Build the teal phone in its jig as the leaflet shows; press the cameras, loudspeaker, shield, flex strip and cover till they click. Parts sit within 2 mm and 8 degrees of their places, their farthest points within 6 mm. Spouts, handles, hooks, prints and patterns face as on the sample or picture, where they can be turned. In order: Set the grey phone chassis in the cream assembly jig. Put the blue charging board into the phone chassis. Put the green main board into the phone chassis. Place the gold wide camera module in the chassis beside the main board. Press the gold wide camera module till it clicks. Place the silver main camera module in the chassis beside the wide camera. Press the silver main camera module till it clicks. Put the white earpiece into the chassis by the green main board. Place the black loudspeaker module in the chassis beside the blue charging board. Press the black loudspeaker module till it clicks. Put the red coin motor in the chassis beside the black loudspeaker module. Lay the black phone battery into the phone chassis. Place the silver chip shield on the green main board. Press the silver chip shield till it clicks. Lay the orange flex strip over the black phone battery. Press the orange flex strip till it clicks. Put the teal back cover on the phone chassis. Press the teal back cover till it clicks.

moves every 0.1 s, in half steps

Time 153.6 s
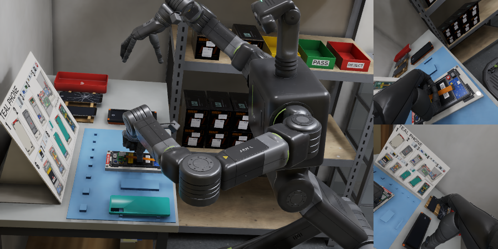C529 R481657639500600500401500489096t515488623i521606624m504606625r487607622l472604602e529641710 L487716582500600500510500401000t517461606i520449607m507456569r490459562l479460556e527667491

L501498498500492500500r500499498
L501498498500492500500t501493496i501507496
L503498499500494500500t502487492i502512492m500500499r500499498l500500499e501490498
Lt502485491i502514491m500500497r500499498l500500498
L503496499r500499497
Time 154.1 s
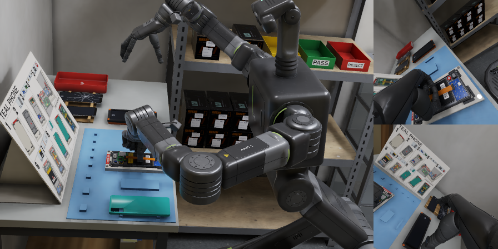C529 R481657639500600500401500489096t515488623i521606624m504606625r487607622l472604602e529641710 L487716582500600500515500401000t517460606i520450607m507456567r490458559l479459554e527666490

L501492498m500500497l500499498
L501490498t503484491m500499498r499499498l500499498
L501492498t502487492i502511492m500500497r499499497l500499498
Lt501492496i501505496m500500497l500499498
Lt500497498i500501498m500499497r500499498l500499498
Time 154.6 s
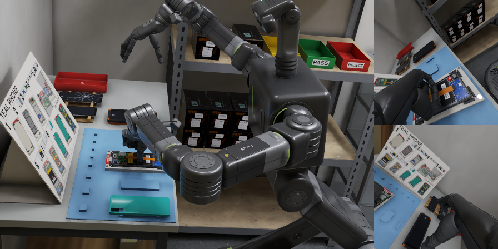C529 R481657639500600500401500489096t515488623i521606624m504606625r487607622l472604602e529641710 L487715582500600500515500401000t517459606i521450607m507456562r490457555l478458551e527665490

Lt500500499i499499500m500499500r500499500l500500499
Li499500500m500500503r500501502l501501502
Lm500501504r500501504l501502503
Lm500501504r500501503l501501503
Li500501499m500500503r500501502l501501502
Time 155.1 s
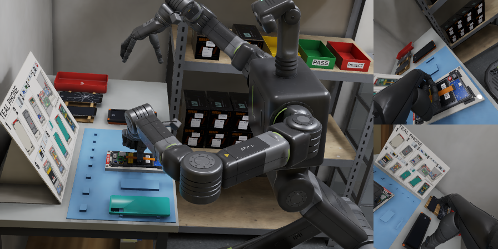C529 R481657639500600500401500489096t515488623i521606624m504606625r487607622l472604602e529641710 L487715582500600500515500401000t517461606i520449608m507456566r490458559l478459553e527665490

L503500499r500501502
L503502499m500500501l500500501
L503504499l500500501
L501504498t500498499m500500501
hold
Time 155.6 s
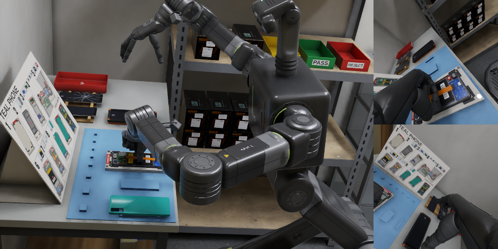C529 R481657639500600500401500489096t515488623i521606624m504606625r487607622l472604602e529641710 L487716582500600500515500401000t517461606i520449607m507456568r490459560l478460555e527666490

hold
L503498499500496500500t501496498i501504498
L503498499500492500500t502490495i502509495
L503498499502488501500t503485491i503514491m500500498r500499498l500499499
L501498498501486503500i503513491m500500497r500499497l501499498
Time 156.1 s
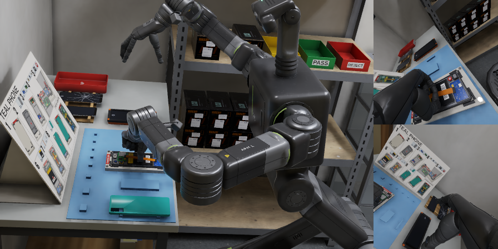C529 R481657639500600500401500489096t515488623i521606624m504606625r487607622l472604602e529641710 L487717582500600501521501402000t517460606i519450607m507456567r490458559l478459554e527665490

L501498498500490500500t503485491i503513491
L501498498500494500500m500500497r500499498l500499498
L503496499m500499498r500499498
L503492499m500499498
L503490499l500500499
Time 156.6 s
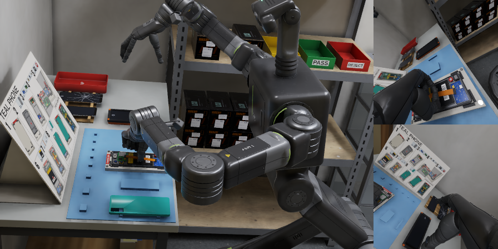C529 R481657639500600500401500489096t515488623i521606624m504606625r487607622l472604602e529641710 L487716582500600500525500403000t517459606i519450607m507455563r490457556l478458552e528665489

hold
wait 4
L501500498t502489494i502510494m500499498r500499498l500499498
L501502498t501494497i501505497m500499497
L503504499t501499499i501501499r499499498
L503504499i501500499m500501502r500501501l501501502
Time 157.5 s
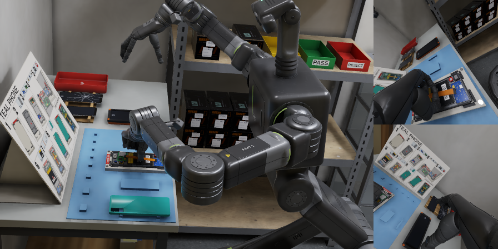C529 R481657639500600500401500489096t515488623i521606624m504606625r487607622l472604602e529641710 L487716582500600500525500403000t517460606i520449607m507454560r490456554l477457549e528665489

Lt501499499m500502505r500502503l501502503
Li500501499m500502505r500502504l501502504
L501498498500496500500t501496498i500504498m500501504r500501504l501501503
L501498498500490500500t501490494i501509494
L503498499500486500500t502485491i502513491m500499500r500499500
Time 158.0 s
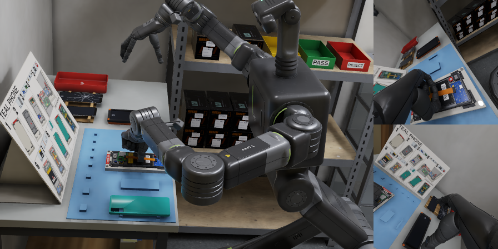C529 R481657639500600500401500489096t515488623i521606624m504606625r487607622l472604602e529641710 L487717582500600500528500404000t517460606i520449607m507456567r490458560l479460554e528665489

L503498499500486500500i503513491m500499498r500499498l500499499
L501498498500488500500m500500497r500499497l500499498
L501498498500488500500t503485491i503514491m500500498
L501498498500486500500m500500498
L501498498500486500500r500500499l500500499
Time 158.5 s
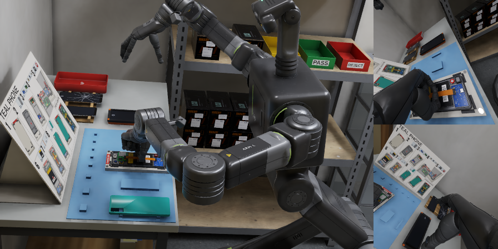C529 R481657639500600500401500489096t515488623i521606624m504606625r487607622l472604602e529641710 L487716582500600500539500408000t517459606i519450607m507455564r490457557l478459552e528664488

L502498497500488500500e499490497
L504498498499488502500
hold
hold
L501494498l500499500
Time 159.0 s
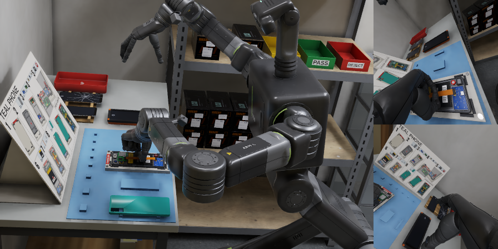C529 R481657639500600500401500489096t515488623i521606624m504606625r487607622l472604602e529641710 L487716581500600500547500412000t517459606i519450607m507455563r490457556l478459551e528662488

L501490498
hold
hold
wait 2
Lt502489493i502510493m500499498r499499498l500499498
Lt501494496i501505496m500499497
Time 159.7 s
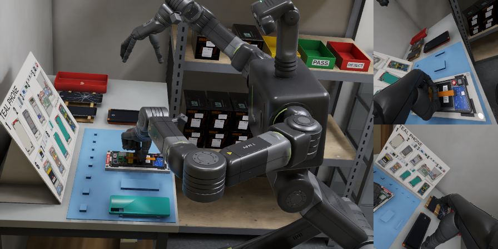C529 R481657639500600500401500489096t515488623i521606624m504606625r487607622l472604602e529641710 L487715581500600500546500411000t517459606i520450607m507455562r490457555l477457550e528662488

Lt501499499i500501499r500499498
Lt501500499i501500499m500500502r500500501l501501502
Lm500501505r500501503l501502503
L503500499m499501506r500502504l501502504
L503502499r500502504
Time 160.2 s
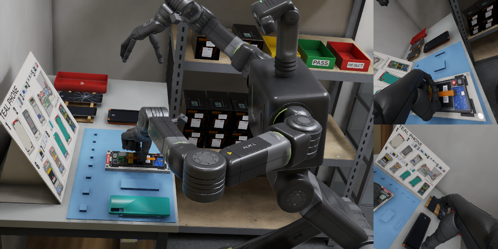C529 R481657639500600500401500489096t515488623i521606624m504606625r487607622l472604602e529641710 L487716581500600500546500411000t517460606i520448607m506456566r490458558l478459553e528662488

L503508499500496500500m500501503l501501502
L503512499500494500500
L503512499500492500500m500500501l501500501
L502514497500492500500t501496499i500504499m500500501r500500501
L502514497t502490496i501509496
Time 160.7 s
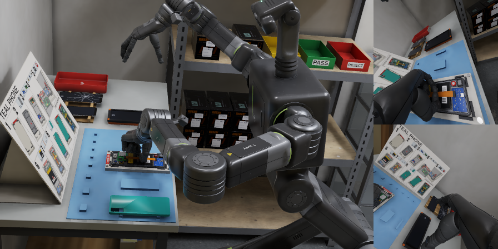C529 R482657639500600500401500489096t515488623i521606624m504606625r487607622l472604602e529641710 L487717582499600500551501414000t517460605i520449606m506456568r490459560l479460554e528663488

Lt503485492i502513492m500500498r500499498l500500499
Lm500500497l500499498
Lm500500497r500499497
Lt503484492i503513492m500500497r500499497l500499498
Lm500499498
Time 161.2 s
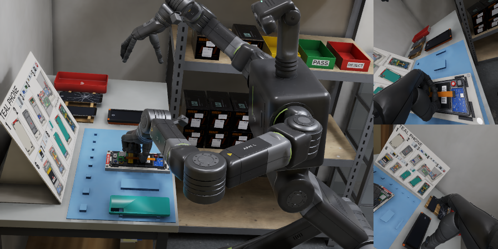C529 R482657639500600500401500489096t515488623i521606624m504606625r487607622l472604602e529641710 L487717582499600500551501414000t517460605i520450606m507456564r490457557l478458552e528663488

Lm500499498
hold
hold
hold
hold
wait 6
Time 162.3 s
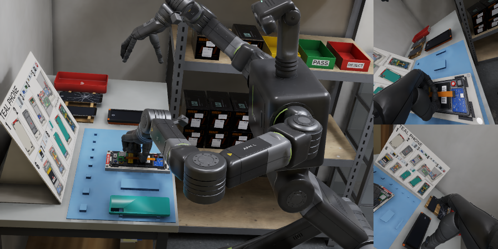C529 R482657639500600500401500489096t515488623i521606624m504606625r487607622l472604602e529641710 L487717582499600501551501414000t517459605i519449606m507455563r490457556l478458551e528663488

hold
hold
hold
hold
hold
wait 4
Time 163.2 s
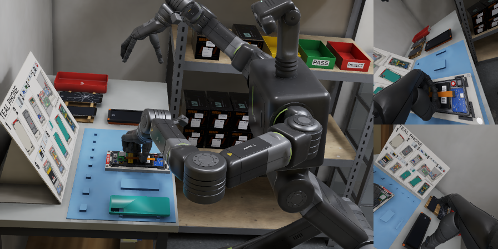C529 R482657639500600500401500489096t515488623i521606624m504606625r487607622l472604602e529641710 L487717582499600501551501414000t517459605i519449606m507455563r490457556l478458551e528663488

hold
hold
hold
hold
hold
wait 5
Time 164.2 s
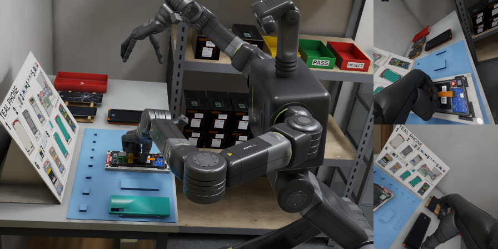C529 R482657639500600500401500489096t515488623i521606624m504606625r487607622l472604602e529641710 L487717582499600501551501414000t517459605i519449606m507455563r490457556l478458551e528663488

hold
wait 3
L502500497
L502486497
L502472492
L504462486
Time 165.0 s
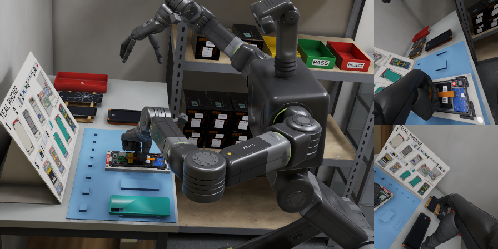C529 R481657639500600500401500489096t515488623i521606624m504606625r487607622l472604602e529641710 L487715581500600500551500414000t516459606i519449607m507455563r490457556l478458551e529662488

L505466477
L505476473
L504486479
hold
hold
